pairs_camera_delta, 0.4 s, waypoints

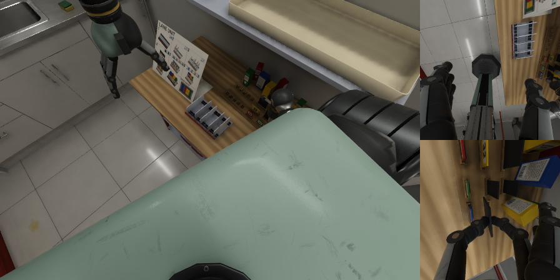R 336 -118 810, 28 15 95, 66 -75 -7, 0, tips 0 -10 144, 23 89 140, 0 7 146, -23 87 140. L -191 -172 423, 0 41 91, 86 -47 21, 126, tips 0 76 145, 23 -74 147, 0 -74 147, -23 -74 147. Base. Head -31 66. Camera 820, 0 -41 -91

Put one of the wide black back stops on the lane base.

R: position x=-93 y=-27 z=-5 rotation rx=-4.1 ry=-5.6 rz=-6.8 thumb thumb_x=+0 thumb_y=+10 thumb_z=-4 index index_x=+0 index_y=-6 index_z=+3 middle middle_x=+0 middle_y=-15 middle_z=-7 ring ring_x=+0 ring_y=-9 ring_z=+5 | L: position x=+0 y=+0 z=+0 | base forward=+0 left=+0 turn_left=+0.0
